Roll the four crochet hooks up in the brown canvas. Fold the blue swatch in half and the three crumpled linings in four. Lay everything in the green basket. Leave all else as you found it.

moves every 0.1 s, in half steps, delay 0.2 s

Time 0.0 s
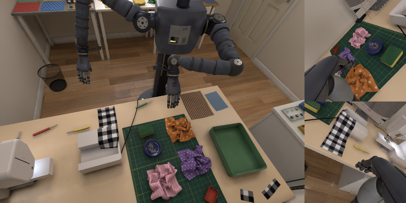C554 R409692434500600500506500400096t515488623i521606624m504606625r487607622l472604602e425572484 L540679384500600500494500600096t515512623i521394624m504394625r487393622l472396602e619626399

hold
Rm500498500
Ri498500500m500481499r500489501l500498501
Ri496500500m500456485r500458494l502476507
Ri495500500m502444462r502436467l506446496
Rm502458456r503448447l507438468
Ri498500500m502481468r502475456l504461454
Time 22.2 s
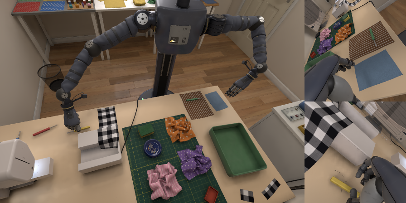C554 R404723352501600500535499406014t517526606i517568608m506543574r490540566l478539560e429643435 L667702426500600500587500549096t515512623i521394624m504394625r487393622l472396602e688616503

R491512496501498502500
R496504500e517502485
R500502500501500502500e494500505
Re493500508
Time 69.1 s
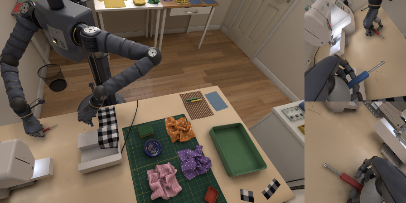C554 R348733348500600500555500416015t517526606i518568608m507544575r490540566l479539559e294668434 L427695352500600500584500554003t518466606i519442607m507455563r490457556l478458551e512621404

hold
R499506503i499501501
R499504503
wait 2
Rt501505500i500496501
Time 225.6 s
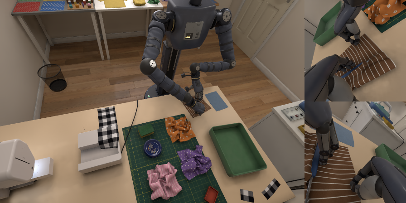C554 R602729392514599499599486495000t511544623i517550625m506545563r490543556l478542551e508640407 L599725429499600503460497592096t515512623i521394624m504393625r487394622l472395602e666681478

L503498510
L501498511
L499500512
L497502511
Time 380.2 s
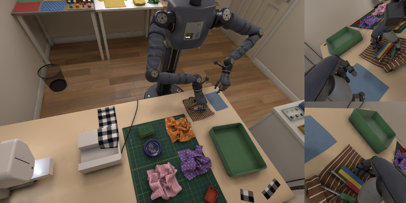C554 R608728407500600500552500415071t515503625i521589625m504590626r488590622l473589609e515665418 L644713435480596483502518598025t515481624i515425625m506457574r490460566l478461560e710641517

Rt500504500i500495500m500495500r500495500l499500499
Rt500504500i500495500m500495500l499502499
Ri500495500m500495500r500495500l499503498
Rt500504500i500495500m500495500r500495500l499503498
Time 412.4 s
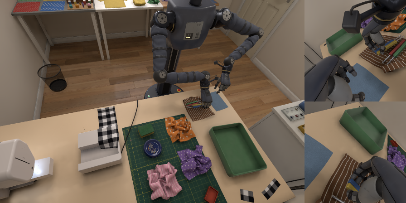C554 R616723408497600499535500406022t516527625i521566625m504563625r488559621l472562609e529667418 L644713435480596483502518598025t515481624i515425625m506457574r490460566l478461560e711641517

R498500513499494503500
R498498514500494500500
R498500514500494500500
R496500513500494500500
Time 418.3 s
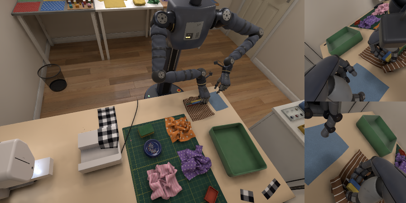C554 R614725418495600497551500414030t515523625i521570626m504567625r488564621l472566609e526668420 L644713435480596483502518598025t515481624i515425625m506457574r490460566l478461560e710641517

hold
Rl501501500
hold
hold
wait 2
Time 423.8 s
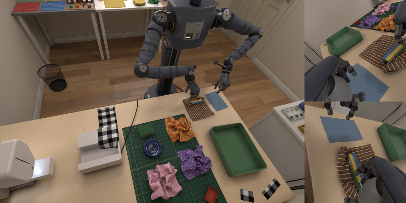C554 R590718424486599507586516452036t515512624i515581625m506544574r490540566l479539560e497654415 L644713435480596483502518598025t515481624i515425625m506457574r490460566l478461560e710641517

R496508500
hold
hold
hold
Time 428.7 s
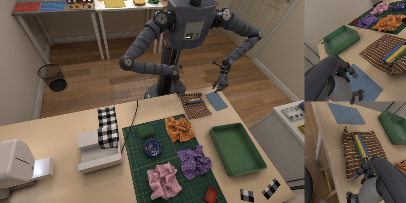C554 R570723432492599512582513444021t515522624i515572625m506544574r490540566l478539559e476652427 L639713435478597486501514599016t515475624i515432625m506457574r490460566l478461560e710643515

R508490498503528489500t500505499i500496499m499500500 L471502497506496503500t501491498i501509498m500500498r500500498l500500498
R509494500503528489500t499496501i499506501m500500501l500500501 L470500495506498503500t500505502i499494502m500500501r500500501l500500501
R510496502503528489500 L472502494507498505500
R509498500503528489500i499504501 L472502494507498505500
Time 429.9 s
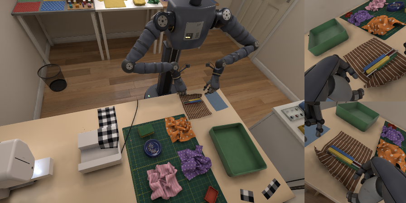C554 R578721431525596510532501405017t515524624i515569625m506544574r490540566l479539560e478667437 L620715432470595498495501600014t515474625i515433626m506457574r490459566l479461560e702655498

R509502500500516496500 L485506497
R507502501500510496500 L490502498
hold
R500500500500502500500
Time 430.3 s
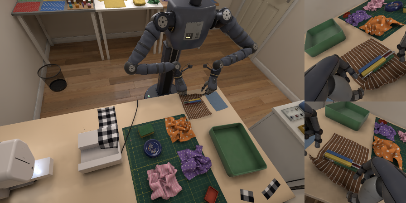C554 R581721431530595507521500402017t515524624i515569625m506544574r490540566l479539560e481672439 L617717431470595498495501600014t515474625i515433626m506457574r490459566l479461560e700658495

L500502500
hold
Rt500504500i500497500
R503500501t500505500i500496500
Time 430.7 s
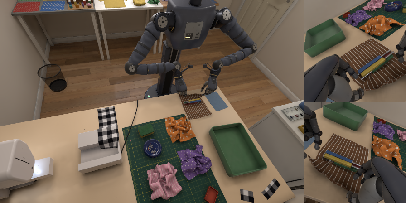C554 R581721431530595506520500402017t515524624i515569625m506544574r490540566l479539560e481672439 L616717431470595498495501600014t515474625i515433626m506457574r490459566l479461560e700658495

R505500502499500498500i500496500 L500502500501500502500
R508502503t501503499i501496499 L498506501
R510504506501500497500t501512497i502488497m500500498r500500498l500500498 L499508503500500504500
R512504505502500495500t500503499i500496499m499500500r501500500l500500499 L499510503498500505500
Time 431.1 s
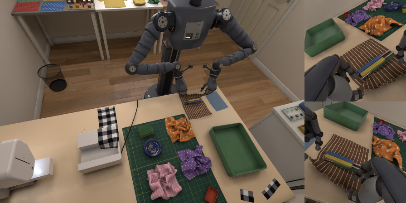C554 R582721431531595506520500402010t515529624i515565625m506544574r490540566l479539560e482673439 L616718431469595498495500600014t515474625i515433626m506457574r490459566l479461560e700658495

R513506504502500495500t501510498i501490498m500500498r500500498l500500498 L499512503498500505500
R514508506502500495500t500494502i499506502m500500501r500500501l500500501 L499514503501500506500
R514510506502500495500t500502500i500498500m501500500r499500500l501500500 L500514500501500506500
R509510504501500493500t499493502i499507502m500500502r500500502l501500501 L500514500499500507500
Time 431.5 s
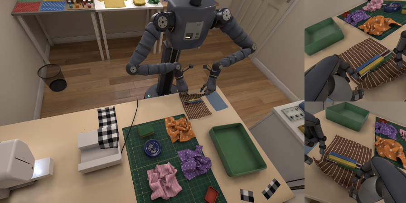C554 R585722432534594507520500402000t516537622i516557623m506543572r490540564l478539558e483674440 L616720432465594498496500600014t515474625i515433626m506457574r490459566l479461560e700659497

R505512502501500493500 L501514502
R503516501i499505501l500500501 L501514502499500503500
R501516502e502500499 L500514500
R500516500t500499500 L500514500
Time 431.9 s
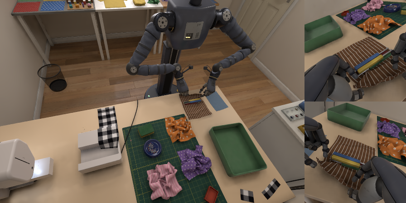C554 R587725433538592508520500402008t515530624i515563625m506544574r490540566l479539559e483675441 L616723432462592498496500600014t515474625i515433626m506457574r490459566l479461560e700660499

R499514498 L500512500
R500510500 L500508500
R500506500 L500504500
L500502500
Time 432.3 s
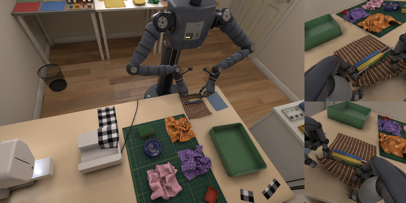C554 R587728433538592508520500402009t515530624i515564625m506544575r490540566l479539560e483675441 L616726432461592498496500600014t515474625i515433626m506457574r490459566l479461560e700661500

hold
hold
R500502500t500504500i500496500 Lt500494500i500505500
Rt500505500 Li500506500
R501502497i500495500 Lt500494500i500506500
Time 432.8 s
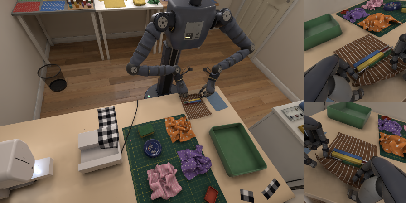C554 R587729433538592508520500402008t515530624i515563625m506544575r490540566l479539560e483676442 L616726432461592498496501600013t515473625i515434626m506457574r490459566l479461560e699661500

Rt500505500i501495500 Lt500494500i501506500
R500502496t500504500i501495500 Lt500495500i501506500
R500502496t500505500i501495500 Lt500494500i501506500
R502502495t499505500i500495500 Lt499494500i500506500
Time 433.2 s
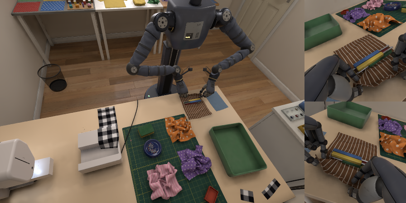C554 R587729432538592508520500402000t516535625i516557626m506544574r490540566l479539560e483675441 L616726432461592498496501600001t515465625i516441626m506457574r490459566l479461560e699661500

Rt499506500i500495500 Lt499494499i500506499
R500502496t499506499i500495499 Lt500493500i501507499
R500502496t499508499i501494498 Lt500493499i501507498
R501502493t499508499
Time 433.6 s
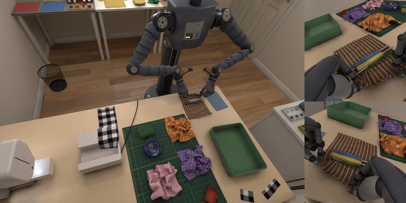C554 R587729432538592508520500402000t516538625i516553626m506544574r490540566l479539560e484675441 L616726432461592498496501600000t515460625i516446626m506457574r490459566l479461560e699661500

Rt499507499i500496499 Lt501495498i501506498
Rt500508497i501494498m500500499r500500499l500500499 Lt501491497i502510497m500500498r500500499l500500499
R500504496t501512495i502489496m500500497r500500497l500500498 Lt501486495i502514495m500500497r500500497l500500497
Rt501516494i503486495l501500497 Lt501485495i502515495m500500497l501500497
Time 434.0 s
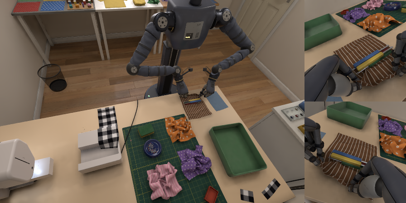C554 R587728431538592508520500402000t515539626i516552626m506544574r490540566l479539560e484675441 L616726432461592498496501600000t515459625i516446626m506457574r490459566l479461560e699661500

R500502496i502487495m500500497r500500497 Lm500500497r500500497
Rm500500497r500500497l501501497 Lm500500497r500500497l501499498
Rm500500497r500500497 Lm500500497l500500498
Rm500500497r500500497l500500498 Lm500500497r500500497l500500498
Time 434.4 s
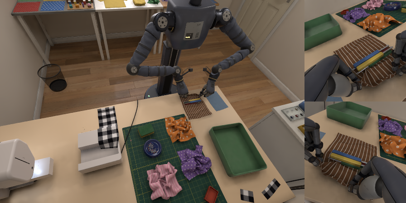C554 R587729431538592508520500402000t515539625i517551626m506544571r490540563l479539556e484675441 L616726432461592498496501600000t515460626i516447626m506457570r490460562l479460556e699661500

Rm500500497r500500497l500500498 Lm500500497r500500497l500500498
Rm500500497l500500498 Lm500500497l500499498
Rm500500497r500501497l500501498 Lm500500497r500499497l500499498
R500502500m500500497l500501498 Lm500500497l500499498
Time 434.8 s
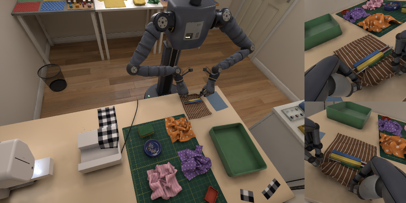C554 R587729431538592508520500402000t515539625i516552626m506544567r490540559l479540554e484675441 L616726432461592498496501600000t515460626i516447626m506456566r490460559l479460554e699661500

Lm500499498
Rm500501498r499501499l500501499 Lr499499499l500499499
Rl500501499 Lm500499499l500499499
Rr500501499 Lr499499499
Rr500502499 Lr500499499
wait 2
Lr500499500
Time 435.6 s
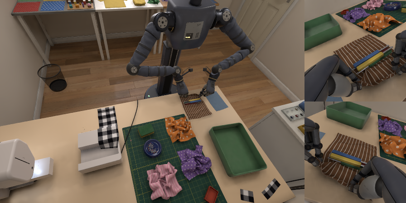C554 R587729431538592508520500402000t515540625i516552626m506545563r490543556l478542551e484675441 L616726432461592498496501600000t515460626i516447626m506455563r490457556l478458551e699661500

hold
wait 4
Rt502517494i503484494 Lt502482494i503516494
Rt502520492i504481492 Lt502479492i504519492
R500500500 L499500498i504520492
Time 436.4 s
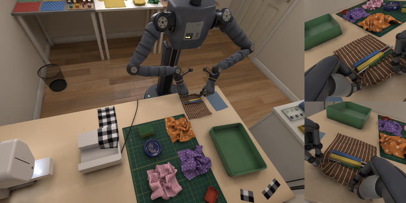C554 R587729431538592508520500402000t515540625i516552626m506545563r490543556l478542551e484675441 L616726432461592498496501600000t515460626i516447626m506455563r490457556l478458551e699661500

R501498497i503481492 L499498498503498501500t502479492
R501492497503498501500 L500496496504496500500
R502488495504498500500t502518493i503483493 L502492495504496500500
R503484492504498500500t501513496i502488496 L502492495504496500500
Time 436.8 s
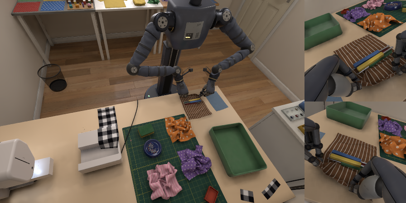C554 R587728430538592509520501402000t515540625i517552626m506545563r490543556l478542551e484675440 L616726431461592499494499600000t515459625i516447626m506455563r490457556l478458551e699661499

R503484492505498502500t500511497i500490497 L502492495505494502500
R503486492505498502500 L501492493505494502500
R503488492505498502500t501511496 L503492492505494502500
R502488490507496501500t502513496 L503492494505494502500
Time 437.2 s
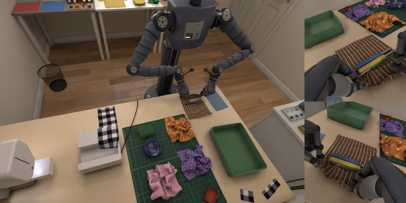C554 R588725429537592512521504402000t514540625i517551626m506545563r490543556l478542551e484673438 L616724430461592500491496599000t515459625i516447626m506455563r490457556l478458551e699660498

R502488487507496501500i502490496r500500501 L502492495507492501500e502492486
R503490489505498502500m500500501 L502490495507494501500
R503492489505498502500 L501490493507494501500
R503494489505498502500t502514496 L503492494505494502500
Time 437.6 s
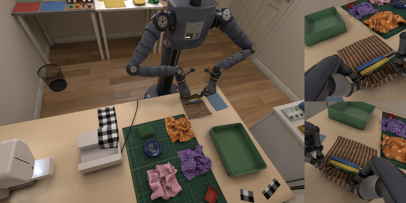C554 R588722427536592518524509403000t514539626i517550625m506545563r490543557l478542551e484671435 L616722429460591503486490598000t515460625i516447626m506455563r490457556l478458551e699659495

R502494490505498502500 L502494495503496501500
R503496492 L500496496503498501500
R502498495503500501500 L501496497503498501500
L502498499502498499500
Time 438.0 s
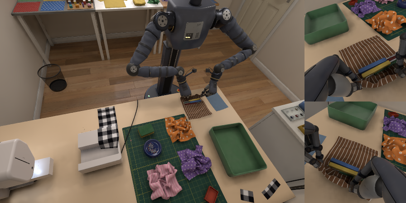C554 R589721425535591521525513404000t514539626i517550625m506545564r490543557l478542551e485669433 L617721428459591504482487598000t515460625i516447626m506455563r490457556l478458551e699658493

L500500500
hold
hold
hold
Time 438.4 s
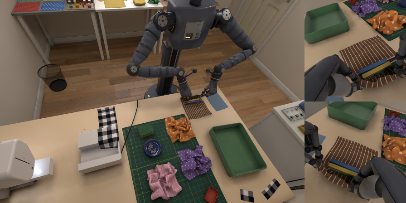C554 R589721425535591522525514404000t514539626i517550625m506545564r490543557l478542551e485669433 L617720427459591505482487597000t515460625i516447626m506455563r490457556l478458551e699658493

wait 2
R499498498503500501500 L500498500
R500494496e501488488 L501496497503500501500
R502492490505498502500e503486485 L502494495505498502500
R504490487508498503500e505486484 L503494492508498503500
R505488484510498502500 L503494489510498502500
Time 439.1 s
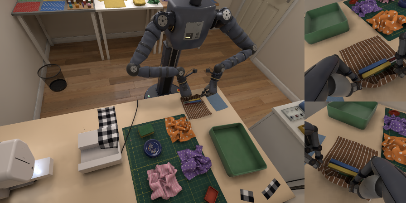C554 R589721424534591523525515404000t514539626i517550625m506545564r490543557l478542551e485668432 L617720427459591506482486597000t515460625i516447626m506455563r490457556l478458551e699658492

R504488482513498502500 L502492487513496502500
R504492482513498502500 L503494489513496502500
R504494482511500503500 L504496487513498502500
R506496481511500503500 L504500487513498502500
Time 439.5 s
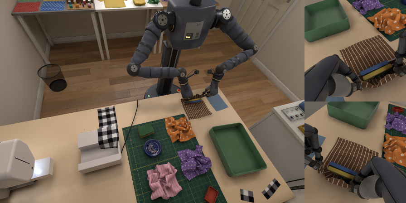C554 R590718421532589531526524406000t514539626i517550625m506545564r490543557l478542551e487664427 L617718425457589512479477595000t515460625i516447626m506455563r490457556l478458551e699656489

R506498481513500502500 L504500487513498502500
R506502481513500502500 L504502487513498502500
R504504482513500504500 L503502485513500502500
R506502481512500505500 L503504485513500502500
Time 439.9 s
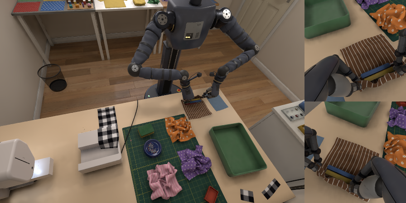C554 R591718417530587539525532409000t514539626i517550625m506545564r490543557l478542551e489662425 L618718423455587520479468592000t515460625i516447626m506455563r490457556l478458551e698655485

R505502479511500503500 L503504485511498503500
R504504482513500502500 L504504487511498503500
R504504482513500502500 L502506487513500502500
R505508484511500503500 L502508487513500502500
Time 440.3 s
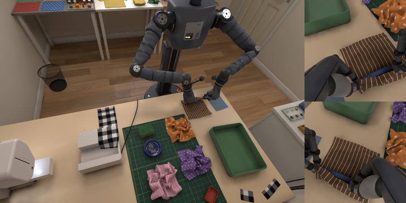C554 R592718413528584547524541412000t514539626i517550625m506545564r490543557l478542551e492661422 L619719419453584527478459589000t515460626i516447626m506455563r490457556l478458551e696654481

R503510485511500503500 L504508487513500502500
R503512485513500502500 L505510488513500502500
R503514485513500502500 L503512489511500503500
R504514487511500503500 L502512490509500504500
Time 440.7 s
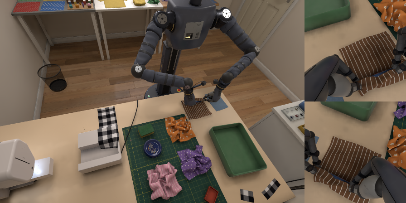C554 R593720410526580555524550416000t514539626i517550625m506545564r490543557l478542551e495661421 L619721417451580535479451585000t515460626i516447626m506455563r490457556l478458551e694654477

R503512489508500503500 L501510493508500503500e493498486
R501510493505500502500e510496493 L502508495507500501500
R500508496504500503500 L503506496
L501502497503500501500
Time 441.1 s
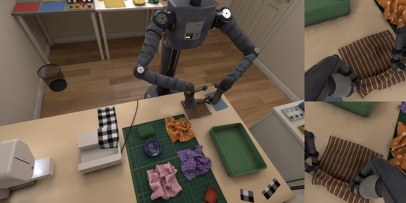C554 R593723408525576560523556420000t514539626i517550625m506545564r490543557l478542551e498661419 L620723415450576540481444581000t515460626i516447626m506455563r490457556l478458551e692654475

hold
hold
Rt502514496l500500501
Rt502508498i500497499m500499502r500499502 Lt501487495i502512496m500500502r500501502l500501501
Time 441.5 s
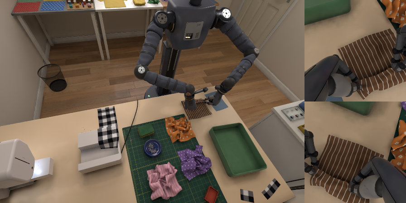C554 R593723407524575561522557421000t514539626i517550625m506545564r490543557l478542551e498661419 L620724415449575542481443580000t515460626i516447626m506455563r490457556l478458551e692654474

Rt501495499i498510501m500499507r500498504l500499503 Lt501503498i500496499m500501506r500501504l501501503
Rt501487499i497521502m500499508r500498507l501498504 Lt500514499i498482501m500503509r500504507l501503506
Rt502485499i498521500m500499507r500499504l501498507 Lt500516499i498481500m500501508r500502508l501502507
Rt501488499i499514498m500500505 Li499485499m500500505
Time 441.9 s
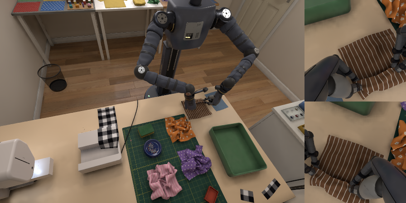C554 R593723407524575561522557421000t515535625i516557627m506543570r490541561l478541554e498661419 L620724415449575542481443580000t515463624i516444626m506457568r490459560l479460554e692654474

Rt500495499i500505498m500500502r500500502 Lt500506500i500496499m500500502
Ri500500499 Lm500499502l500500501
Ri500499500r500500502 Li500501500
Rr500500502
